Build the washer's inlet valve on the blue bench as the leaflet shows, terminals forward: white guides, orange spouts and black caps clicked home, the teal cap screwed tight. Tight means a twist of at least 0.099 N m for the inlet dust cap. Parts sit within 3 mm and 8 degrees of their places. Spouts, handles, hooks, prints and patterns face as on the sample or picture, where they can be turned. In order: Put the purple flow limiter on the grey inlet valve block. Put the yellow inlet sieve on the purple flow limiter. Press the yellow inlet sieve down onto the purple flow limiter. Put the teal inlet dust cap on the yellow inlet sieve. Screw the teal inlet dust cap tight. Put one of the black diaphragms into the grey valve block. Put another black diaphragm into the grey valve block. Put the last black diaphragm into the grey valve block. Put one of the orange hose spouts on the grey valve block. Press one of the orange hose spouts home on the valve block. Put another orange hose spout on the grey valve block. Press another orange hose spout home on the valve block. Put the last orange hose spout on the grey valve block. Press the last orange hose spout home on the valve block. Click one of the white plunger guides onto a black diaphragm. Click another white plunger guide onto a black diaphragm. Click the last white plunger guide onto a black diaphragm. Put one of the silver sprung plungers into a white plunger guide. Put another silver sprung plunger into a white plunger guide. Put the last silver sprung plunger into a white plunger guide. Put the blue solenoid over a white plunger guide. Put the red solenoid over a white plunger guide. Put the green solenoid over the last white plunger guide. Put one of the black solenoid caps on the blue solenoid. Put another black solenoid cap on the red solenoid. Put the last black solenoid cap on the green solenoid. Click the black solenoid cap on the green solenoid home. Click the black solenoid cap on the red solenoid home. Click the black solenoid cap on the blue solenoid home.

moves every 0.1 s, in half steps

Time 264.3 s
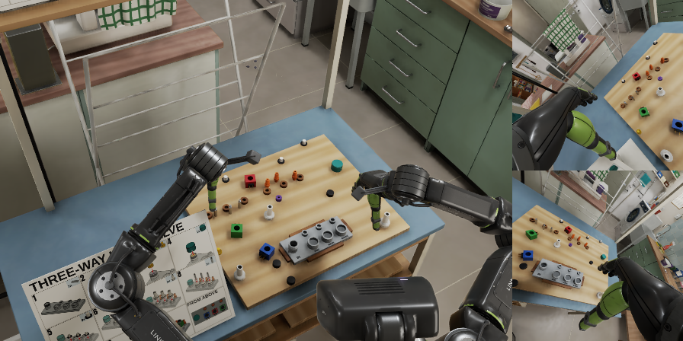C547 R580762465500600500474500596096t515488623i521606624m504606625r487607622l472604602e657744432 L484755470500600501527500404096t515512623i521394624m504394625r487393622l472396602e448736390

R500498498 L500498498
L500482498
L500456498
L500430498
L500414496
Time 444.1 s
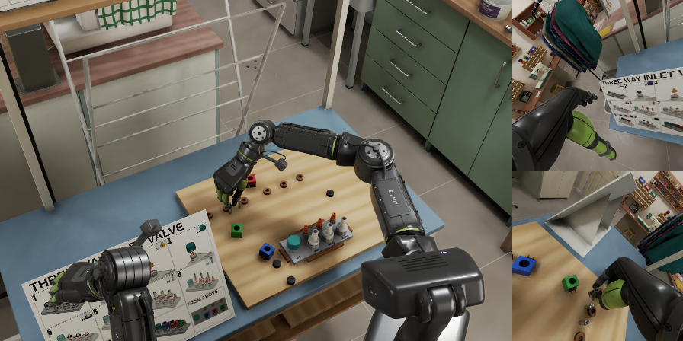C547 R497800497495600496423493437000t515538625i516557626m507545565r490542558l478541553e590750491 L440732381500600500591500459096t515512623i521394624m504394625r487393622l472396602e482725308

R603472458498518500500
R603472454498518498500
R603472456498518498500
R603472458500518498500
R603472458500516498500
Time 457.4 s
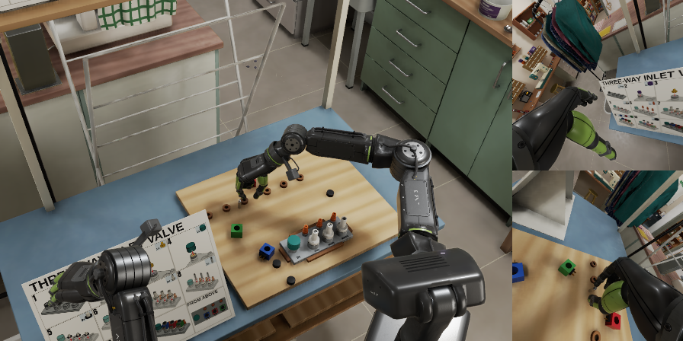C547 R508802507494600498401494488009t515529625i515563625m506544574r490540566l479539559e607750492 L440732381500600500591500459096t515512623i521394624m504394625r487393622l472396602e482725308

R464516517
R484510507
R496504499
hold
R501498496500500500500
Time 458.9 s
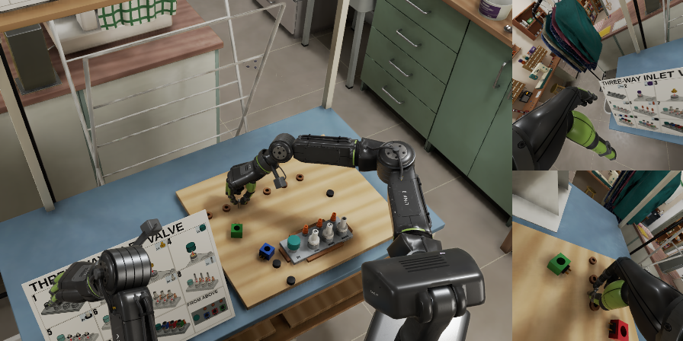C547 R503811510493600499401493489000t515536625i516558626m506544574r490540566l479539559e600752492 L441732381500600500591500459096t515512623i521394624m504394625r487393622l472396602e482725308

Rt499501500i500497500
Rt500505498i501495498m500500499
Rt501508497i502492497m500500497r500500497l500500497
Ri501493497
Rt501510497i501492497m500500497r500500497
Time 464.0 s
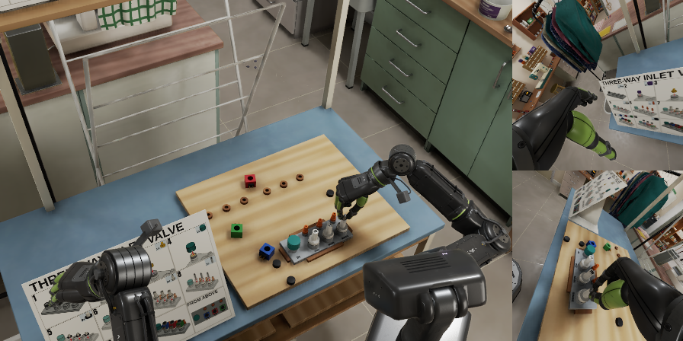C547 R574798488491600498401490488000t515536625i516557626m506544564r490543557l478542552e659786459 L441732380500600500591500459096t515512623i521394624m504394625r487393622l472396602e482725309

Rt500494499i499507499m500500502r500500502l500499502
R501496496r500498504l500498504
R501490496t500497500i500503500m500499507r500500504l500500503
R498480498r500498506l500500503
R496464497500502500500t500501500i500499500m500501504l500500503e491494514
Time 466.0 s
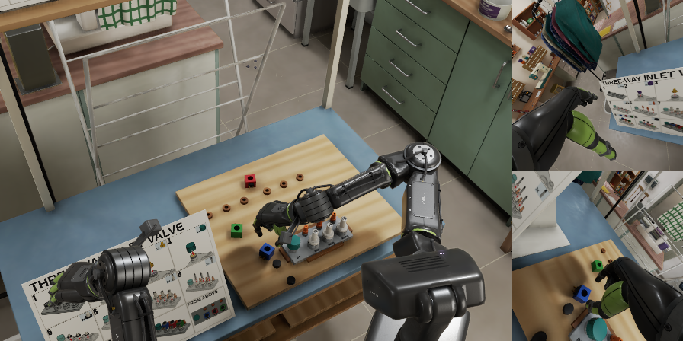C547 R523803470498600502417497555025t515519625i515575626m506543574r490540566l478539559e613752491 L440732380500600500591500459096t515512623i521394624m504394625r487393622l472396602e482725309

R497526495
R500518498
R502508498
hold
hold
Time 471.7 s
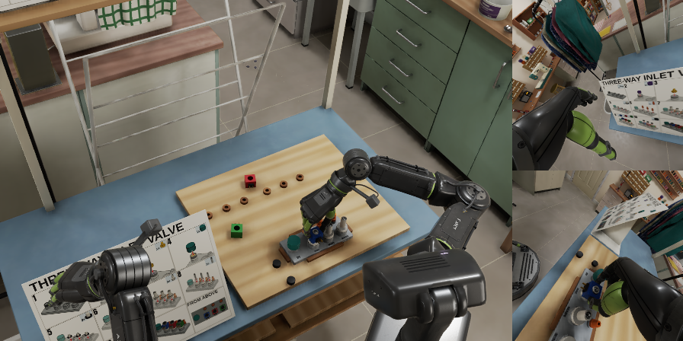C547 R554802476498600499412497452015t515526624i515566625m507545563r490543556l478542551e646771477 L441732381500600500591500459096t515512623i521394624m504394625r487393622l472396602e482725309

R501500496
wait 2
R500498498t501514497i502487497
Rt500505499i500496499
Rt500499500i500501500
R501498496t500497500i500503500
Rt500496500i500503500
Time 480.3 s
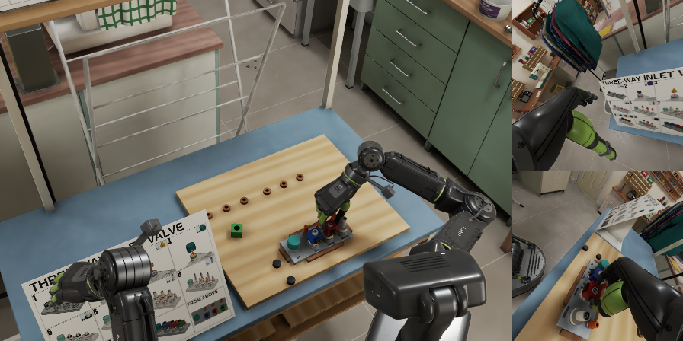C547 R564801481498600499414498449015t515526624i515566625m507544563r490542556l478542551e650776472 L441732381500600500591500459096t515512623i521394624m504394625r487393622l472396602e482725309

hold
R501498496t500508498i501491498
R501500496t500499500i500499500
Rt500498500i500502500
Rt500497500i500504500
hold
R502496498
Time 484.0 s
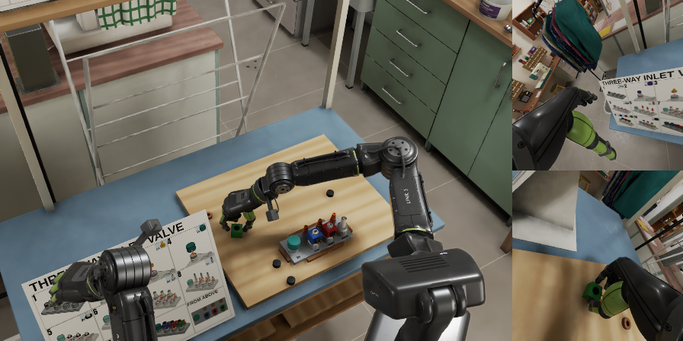C547 R501813486497600500400497501020t515523624i515571625m506543574r490540566l478539559e601748492 L440732381500600500591500459096t515512623i521394624m504394625r487393622l472396602e482725309

Rt500503500
Rt500503500i500495500
Rt500499500i500499500
Rt501505499i501494498m500500499
Rt501512497i502488496m500500497r500500497l501500498
Rt502517496i502484496
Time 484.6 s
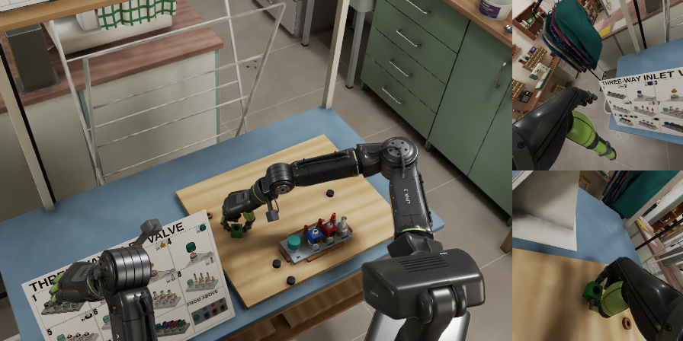C547 R501813486497600500400497501015t515525624i515566625m506543573r490540565l479539559e601749492 L440732381500600500591500459096t515512623i521394624m504394625r487393622l472396602e482725309

Rm500500497r500500497l501500497
Rm500500497r500500497
Rt501516496i502485495m500500497r500500497l500500498
R500496498m500500497r500500497l500500498
R500488498m500500497r500500497l500500498
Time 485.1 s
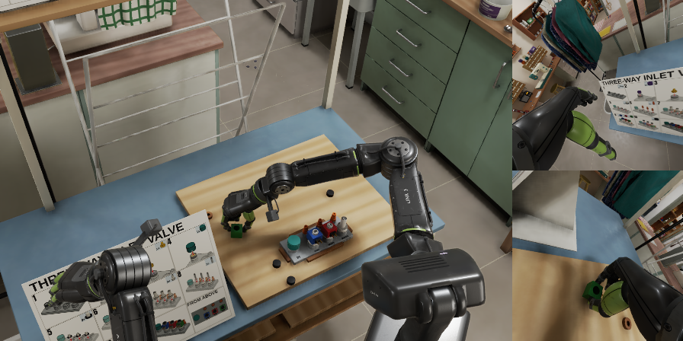C547 R501813486497600500400497501014t515525624i515566625m506544568r490540560l479540555e601749492 L441732381500600500591500459096t515512623i521394624m504394625r487393622l472396602e482725309

R500478498
R502464498500502500500m500500497r500501498l500501498
R506454499500506500500
R511454504500516500500
R518462510500528500500m500501498r499501499l500501498
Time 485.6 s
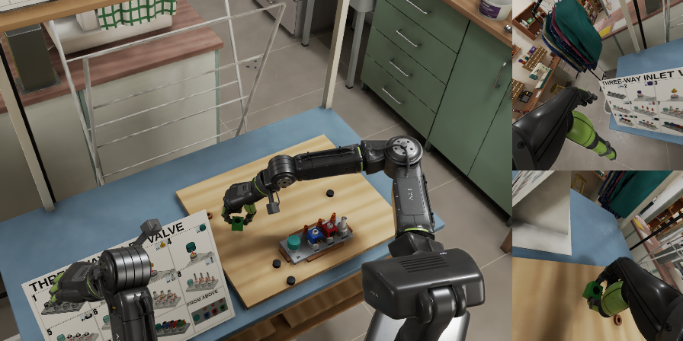C547 R502804487497600500400497507014t515525624i515566625m507544564r490541558l479541552e603747491 L440732381500600500591500459096t515512623i521394624m504394625r487393622l472396602e482725308

R529482516500542500500
R536498522500554498500
R541508527500560498500r500501499
R541510527500564500500
R543512527500564500500
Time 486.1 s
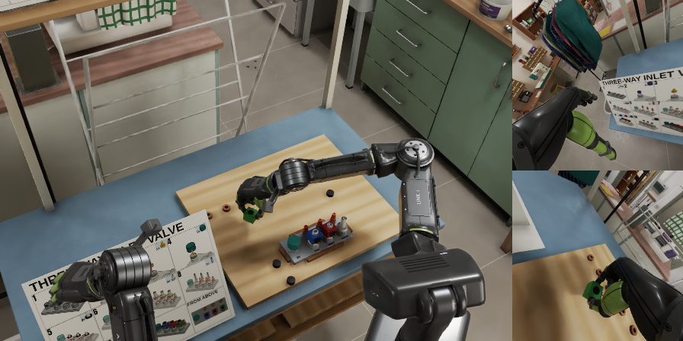C547 R512804493497600501415497553015t515525624i515566625m506545563r490542556l478541551e610749491 L441732381500600500591500459096t515512623i521394624m504394625r487393622l472396602e482725309

R543512527500564498500e498500500
R544512525500566498500e492496500
R542512525502566500500e487498501
R542514525502564500500e487506501
R541512527500562498500
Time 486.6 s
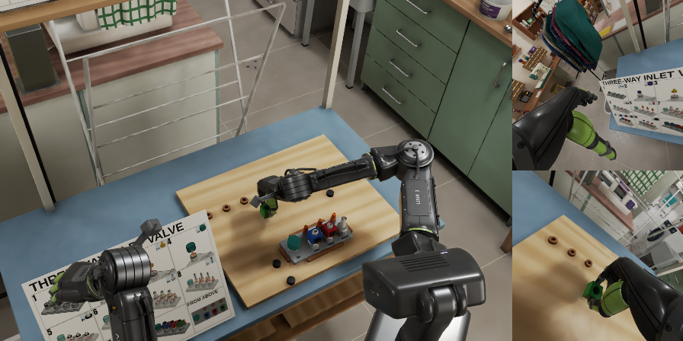C547 R523809501498600502460497591015t515525624i515566625m506545563r490542556l478541551e610750491 L440732381500600501591500459096t515512623i521394624m504394625r487393622l472396602e482725308

R540510525500558498500
R533506519502550500500
R524506513502536500500
R515502507500522500500
R508500502500510498500
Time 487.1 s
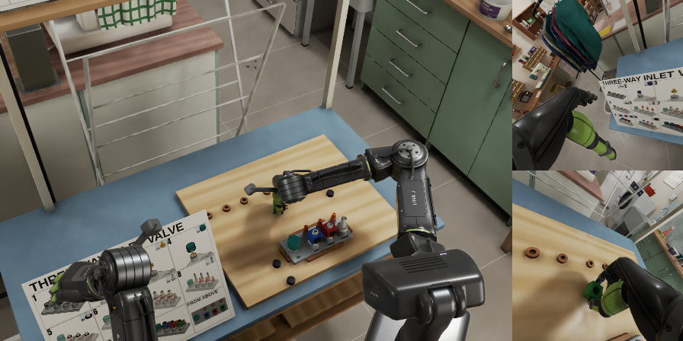C547 R531811507499600502498498600015t515525624i515566625m506545563r490542556l478541551e607750492 L441732381500600500591500459096t515512623i521394624m504394625r487393622l472396602e483725309

hold
hold
hold
R500498498498500502500
R499502496
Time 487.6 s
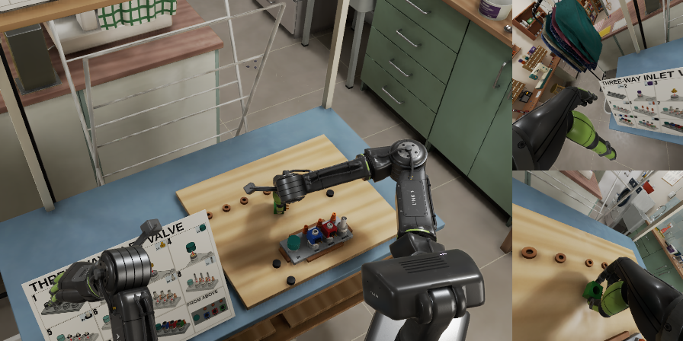C547 R531812507499600502500498600015t515525624i515566625m506545563r490542556l478541551e607750492 L441732381500600500591500459096t515512623i521394624m504394625r487393622l472396602e483725309

R499504496498500502500
R499504496498500502500
R500504498
hold
R503500496
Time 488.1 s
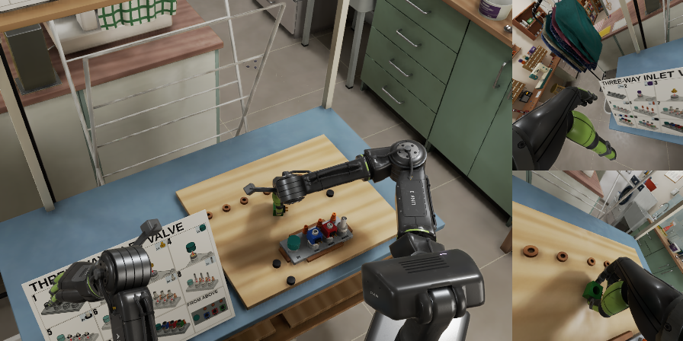C547 R531813507499600500500500600015t515525624i515566625m506545563r490542556l478541551e607751492 L440732381500600500591500459096t515512623i521394624m504394625r487393622l472396602e483725309

R501498496
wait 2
R500498498t500508498i501493498
Rt499500500i500499500
Rt500498500i500502500
Rt500496500i500504500
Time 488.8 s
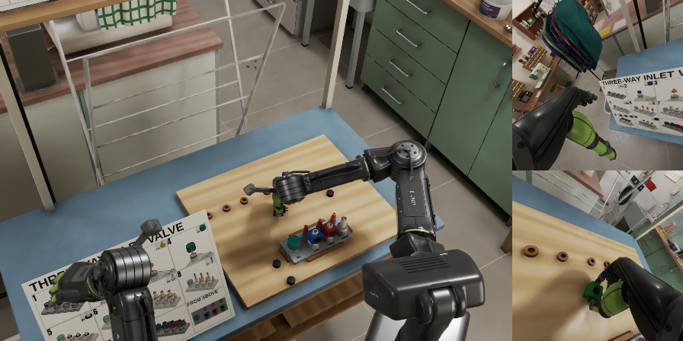C547 R531814506499600500500500600018t514523624i515568625m506545563r490542556l478541551e606751492 L441732381500600500591500459096t515512623i521394624m504394625r487393622l472396602e483725309

Rt501494500i500507500m500499503r500499502l500499501
Rt501494500i500507500m500499506r500497503l500498505
R503498496t500497500r500499506
Rt500499500m500500506r500499504
R500490498m500500506r500500503l501500502
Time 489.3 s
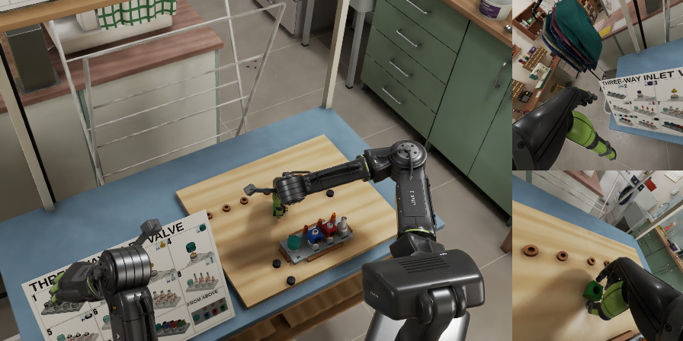C547 R531814506499600500500500600027t515518624i515575625m506543570r490540562l478539556e607751492 L441732381500600500591500459096t515512623i521394624m504394625r487393622l472396602e483725309

R500482498500498500500r500500502l501500502
R500474498500488500500r500500502
R502472498500476500500t500501500r500500503l500500503
R501476496500462500500t501505500i501496500r500500502l500500502
R501482496500450500500t500500501i500500501r500500502
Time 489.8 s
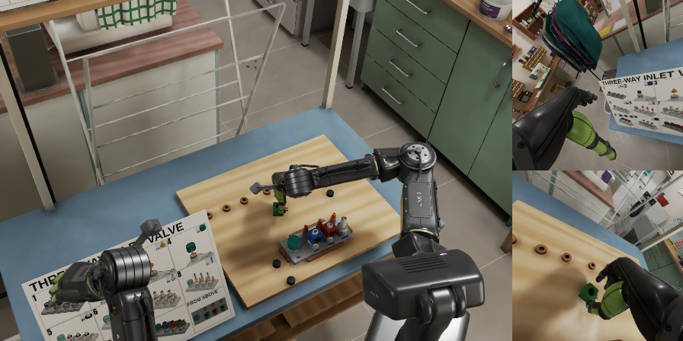C547 R531808506499600500478500598024t515520624i515574625m506543574r490540565l478539559e612752491 L441732381500600500591500459096t515512623i521394624m504394625r487393622l472396602e483725309

R501488496500442500500t500505500i500495500r500501500
R501494496498436502500t500498500i500501500r500500501
R500496498498434502500
R502496498500434500500
R503496496500434500500t500499500
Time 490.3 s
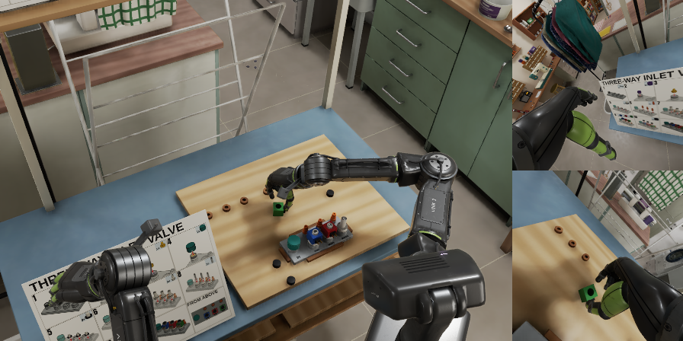C547 R531807506499600499427500569025t515519624i515575625m507543574r490540566l478539559e625758488 L441732381500600500591500459096t515512623i521394624m504394625r487393622l472396602e483725309

R501496496500434500500
R500494498500434502500
R500494498500434502500
R502496498500434500500
R503496496500434500500
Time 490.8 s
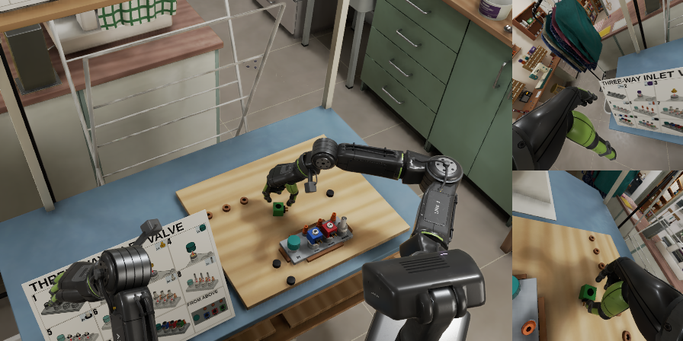C547 R531807506500600498401500516025t515519624i515575625m507543574r490540566l478539559e629759487 L441732381500600500591500459096t515512623i521394624m504394625r487393622l472396602e483725309

R501496496500434502500
R501496496500432502500e469482510
R501496496500432502500
R501494496500434502500
R501496496500434500500e445478511
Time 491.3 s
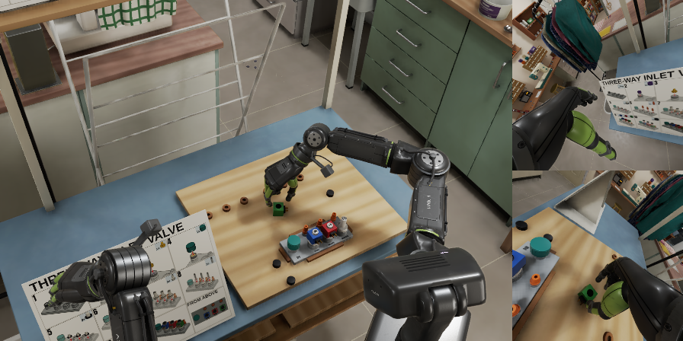C547 R531806506499600498410498456025t515519624i515575625m507543574r490540566l478539559e621755489 L440732381500600500591500459096t515512623i521394624m504394625r487393622l472396602e482725308

R501494496500434500500
R500492498500434502500
R503496496498434502500
R503496496498434502500
R500494498500434502500e426486501
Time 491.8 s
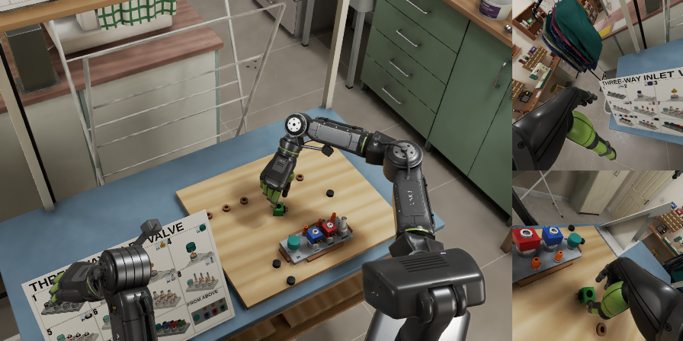C547 R531805506499600497452497412025t515519624i515575625m507543574r490540566l478539559e604751492 L440732381500600500591500459096t515512623i521394624m504394625r487393622l472396602e482725308

R500496498500434502500
R501496496500438502500
R501502496500448500500
R500506498500460500500
R502508498500476500500
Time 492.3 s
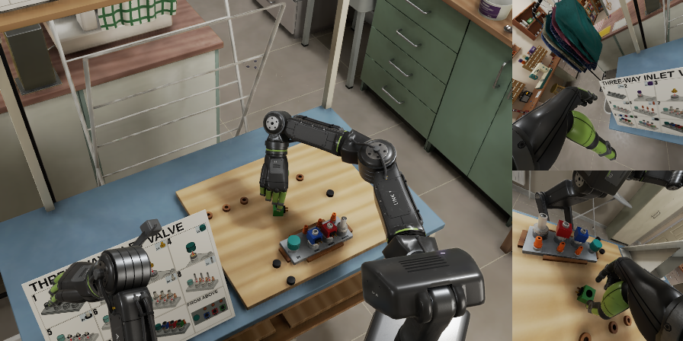C547 R531806506500600496497496400025t515519624i515575625m507543574r490540566l478539559e588751491 L440732381500600500591500459096t515512623i521394624m504394625r487393622l472396602e482725308

R503506496500488500500
hold
hold
R500498498
hold
hold
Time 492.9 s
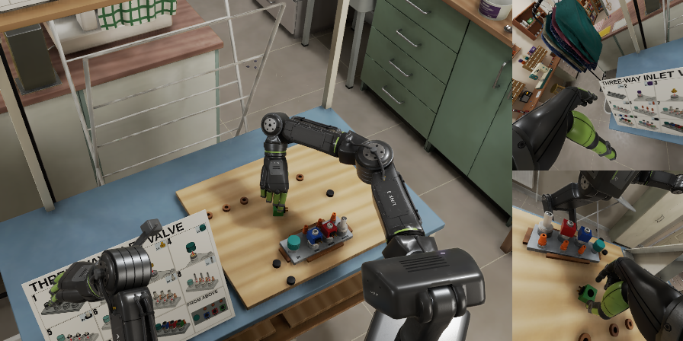C547 R531807506500600496500496400025t515519624i515575625m507543574r490540566l478539559e587751491 L441732381500600500591500459096t515512623i521394624m504394625r487393622l472396602e482725308

R503502496
R503508496
R502516498
R500520498t500505500i500496500
R501518496
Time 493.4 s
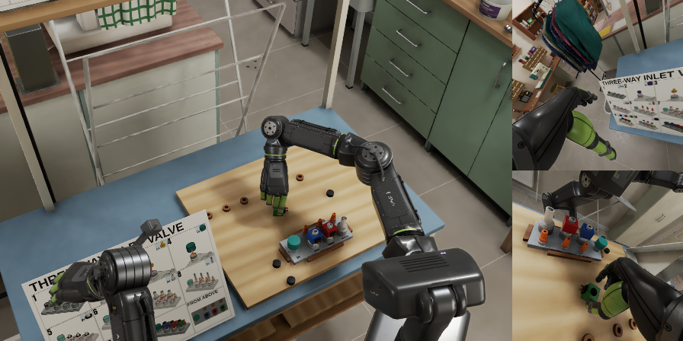C547 R531811506500600496500496400024t515520624i515574625m507543574r490540566l478539559e586753491 L441732381500600500591500459096t515512623i521394624m504394625r487393622l472396602e482725308

R501510496t500505500i500496500
Rt500504500i500496500
Rt500504500i500496500
Rt500504500i500496500
Rt500501500i500499500
Rt500507498i500493498m500500499r500500499
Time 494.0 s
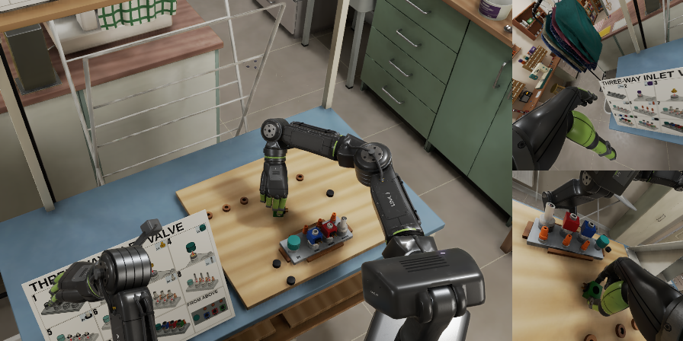C547 R531813506500600496500496400016t515525625i515569626m507543574r490540566l478539559e586753491 L441732381500600500591500459096t515512623i521394624m504394625r487393622l472396602e482725308

Rt501513496i502487496m500500497r500500497l501500497
Rt501517495i502484495
Rm500500497r500500497
Ri502485496m500500497r500500497l501501498
Rm500500497r500500497l501501498
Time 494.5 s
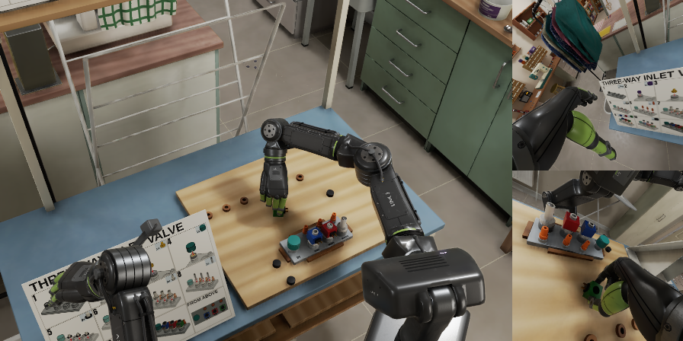C547 R531813506500600496500496400014t515527624i515567625m507544569r490540562l479540555e586753491 L441732381500600500591500459096t515512623i521394624m504394625r487393622l472396602e482725308

Rm500500497r500500497l500500498
R503490496m500500497r500500497l500500498
R503480496500502500500e502490498
R509470494500506500500m500500497r500501497l500501498e516482499
R521464488502514500500
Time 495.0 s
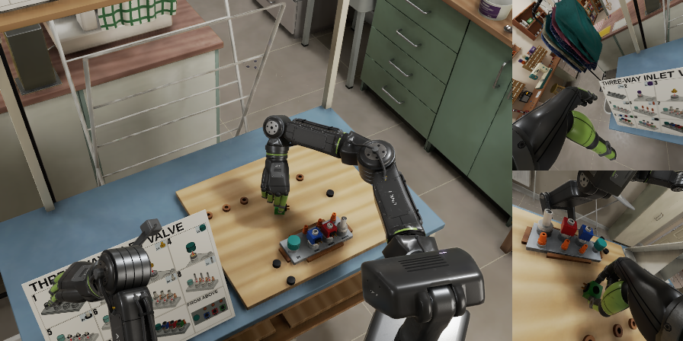C547 R532809505500600496497496400014t515527624i516568625m507544565r490540558l479541552e588751491 L440732381500600500591500459096t515512623i521394624m504394625r487393622l472396602e482725308

R534462483502522500500
R543464478500530500500m500501498r499501499l500501499
R550468476500534500500
R554470474500536500500
R554472474498538500500t502516496m500501500r500502499
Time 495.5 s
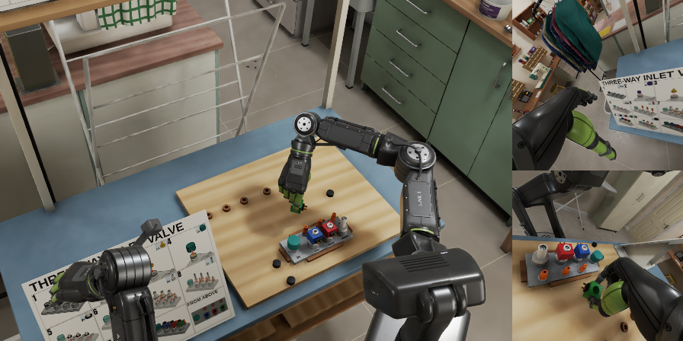C547 R545801500499600497468497405014t515527624i516568625m507545562r490541556l478542551e612752491 L441732381500600500591500459096t515512623i521394624m504394625r487393622l472396602e482725308

R552474474498538500500
R553472472500538498500
R555472472500538498500
R554472474500538500500
R554474474500538500500
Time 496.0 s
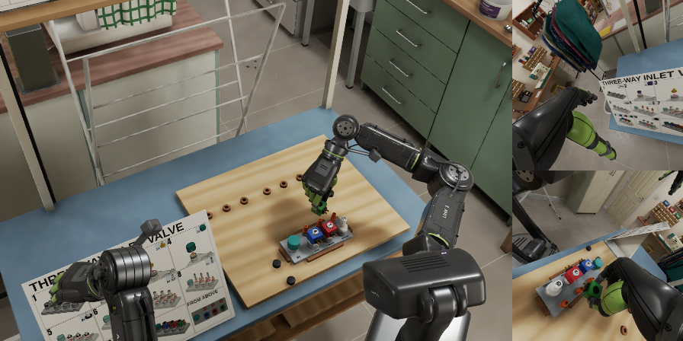C547 R559794494498600497437497422015t516527624i516568625m507545563r490543556l478542551e635761484 L441732381500600500591500459096t515512623i521394624m504394625r487393622l472396602e482725308

R554474474498538500500e561550462
R552474474498538498500e555548460
R550478476498536498500e547544461
R545488479500532498500
R532498482500522500500
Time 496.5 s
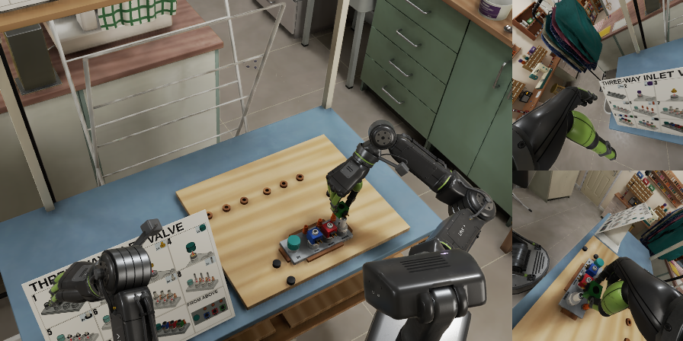C547 R572790488498600497416497447015t516527624i516568625m507545563r490543556l478542551e649773473 L441732381500600500591500459096t515512623i521394624m504394625r487393622l472396602e482725309

R521508486498514500500
R512512492
R505512497500502500500
R500508498
hold
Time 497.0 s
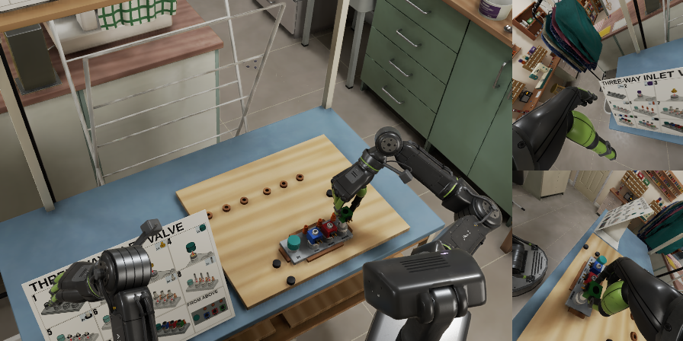C547 R574793487498600497413496450015t516527624i516568625m507545563r490543556l478542551e653776470 L441732381500600500591500459096t515512623i521394624m504394625r487393622l472396602e482725309

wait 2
R502498498
R502500498
R502502498
R502506500502502502500
R502510498
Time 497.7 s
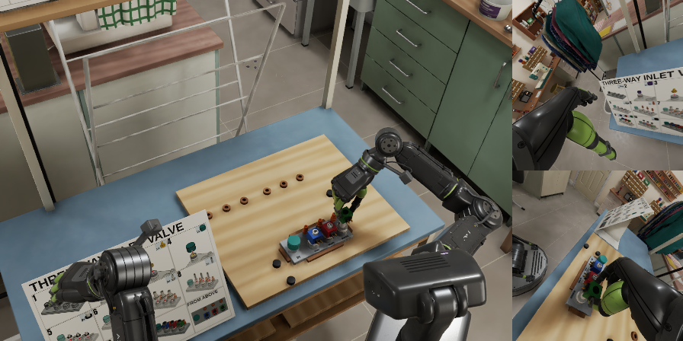C547 R574794487498600497413496450015t516527624i516568625m507545563r490543556l478542551e653776469 L441732381500600500591500459096t515512623i521394624m504394625r487393622l472396602e482725309

R503514496500500500500
R502518498
R500522498
R500518498e503508495
R501512496e503508495
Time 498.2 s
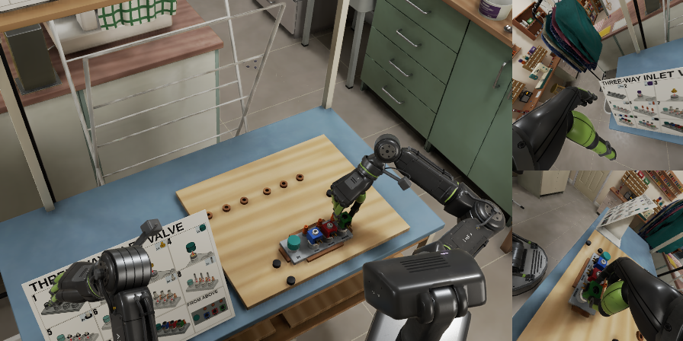C547 R574800487497600497413496451015t516527624i516568625m507545563r490543556l478542551e655778467 L441732381500600500591500459096t515512623i521394624m504394625r487393622l472396602e482725309

R501506496e501508496
R500500498
hold
hold
R501498496t501512497i501488497
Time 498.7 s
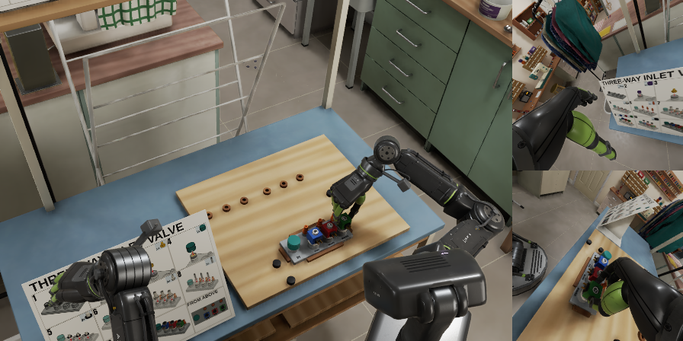C547 R574801487497600497413496451015t516527624i516568625m507545563r490543556l478542551e654778467 L441732381500600500591500459096t515512623i521394624m504394625r487393622l472396602e482725309

Rt500504499i500496499
Rt500499500i500501500
R500498498t500497500i500503500
hold
Rt500498500
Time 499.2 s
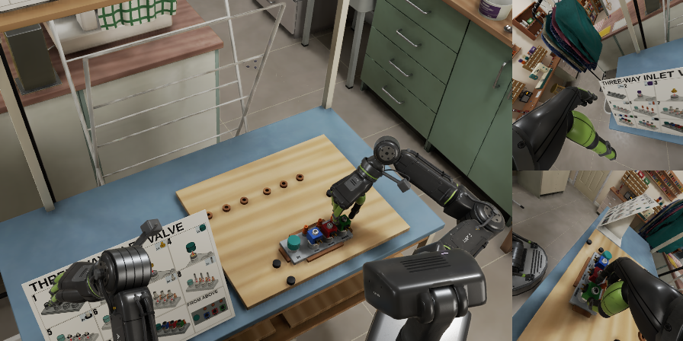C547 R574801487497600497413496451019t515524624i515571625m507545563r490543556l478542551e655778467 L441732381500600500591500459096t515512623i521394624m504394625r487393622l472396602e482725309

R500490498t500498500m500499503r500499502l500499501
R500480498t500498500m500499506r500497503l500499503
R495470495500496500500t500498500i500501500r500498506l500499503
R486464489500492500500t500501500m500499509r500499509l501498507
R471466480500486500500t500506499i500496499m500499506r500500506
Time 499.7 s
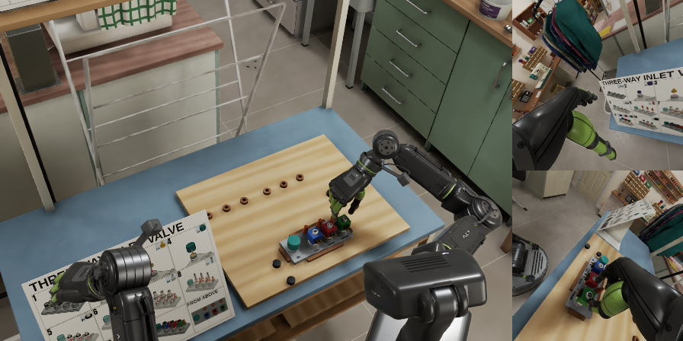C547 R572795486497600497415496447020t515523624i515572625m507543572r490540564l479539557e653776469 L441732381500600500591500459096t515512623i521394624m504394625r487393622l472396602e482725309

R457474473500478500500t500501500i500499500r500500504
R444486464500470500500t500505499i500495499r500500501
R437496460500466500500t500498501i500502501
R433500458500464502500t500504500i500496500r500500499
R431502457500464502500t500497501i500502501r500500501
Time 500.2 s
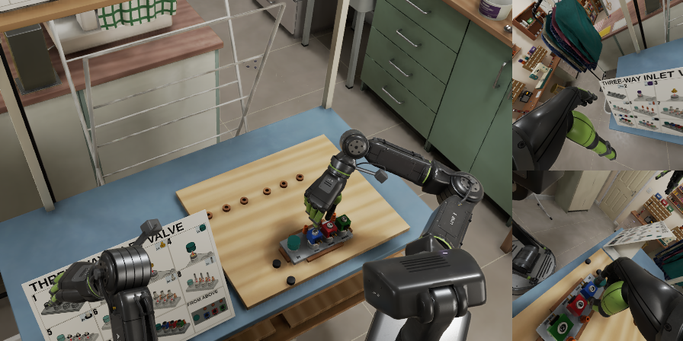C547 R556793477498600496434496425014t515527624i515568625m507543574r490540566l479539559e641766480 L440732381500600500591500459096t515512623i521394624m504394625r487393622l472396602e482725309

R433502458500464502500r500500501
R433502458500464502500
R431500457500464502500
R433502458500464502500
R439504461500466502500r500500499e410454518
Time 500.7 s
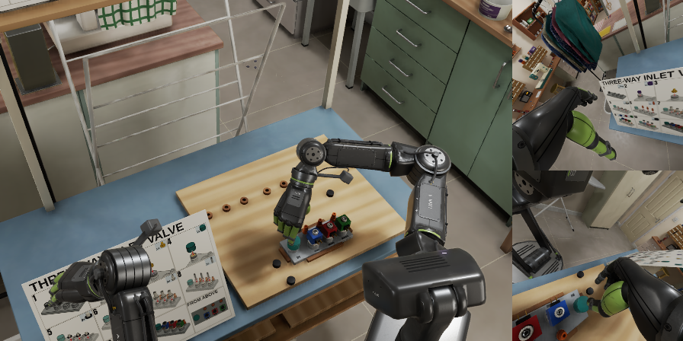C547 R537794466499600496463496407018t515524625i515570625m507543574r490540567l479539559e620753490 L440732381500600500591500459096t515512623i521394624m504394625r487393622l472396602e482725309

R444510464500470502500
R459518473502476502500
R473532480500484500500
R488544489500492500500
R497550495
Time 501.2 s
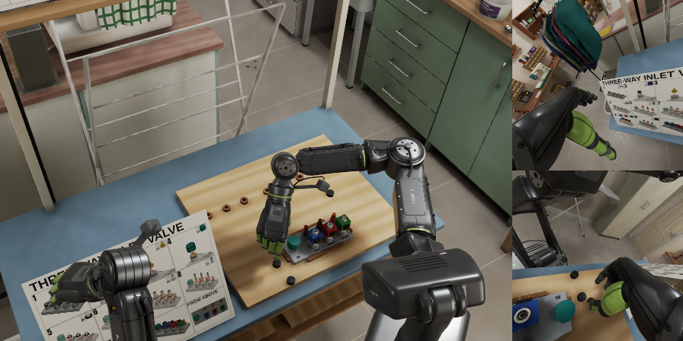C547 R529803461500600496479496402018t515523625i515570625m507543574r490540566l479539559e605748491 L440732380500600500591500459096t515512623i521394624m504394625r487393622l472396602e482725308

R502548498
R502540498
R502528498
R501518496
hold
